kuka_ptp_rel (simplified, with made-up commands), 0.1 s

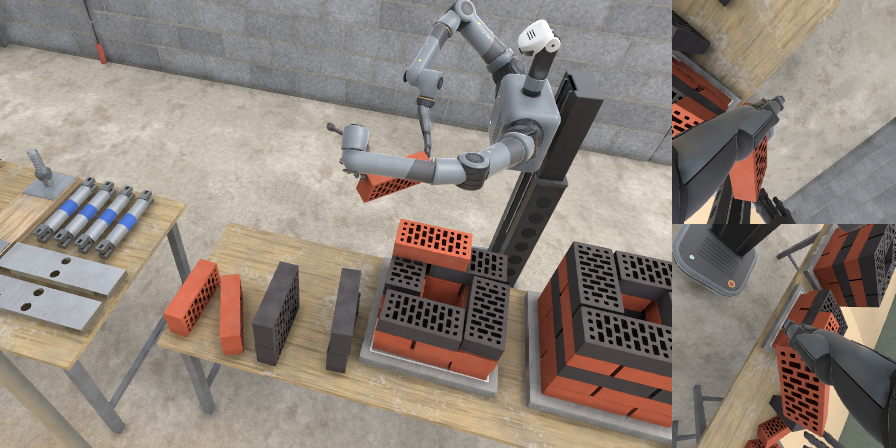R joints 122 51 -107 110 -51 37 79, 448 92 441, 67 24 -71, -71 50 -50, 28, tips 58 103 74, 33 143 96, 6 152 102, -22 144 97. L joints 77 74 -72 56 -42 97 -99, 605 265 518, -17 -96 -22, -8 -21 97, 28, tips 58 -103 74, 33 -143 96, 6 -153 102, -23 -152 86. Torso joints 635. Base. Camera 539 1538 1455, 7 -69 -72, -99 -15 5

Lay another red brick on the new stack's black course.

R: PTP_REL {A1 -0.11, A2 0.18, A3 0.00, A4 0.06, A5 0.00, A6 0.00, A7 -0.14}
R: GRIP(28.2)
L: PTP_REL {A1 0.08, A2 -0.11, A3 -0.02, A4 -0.01, A5 -0.05, A6 -0.04, A7 0.11}
L: GRIP(27.7)
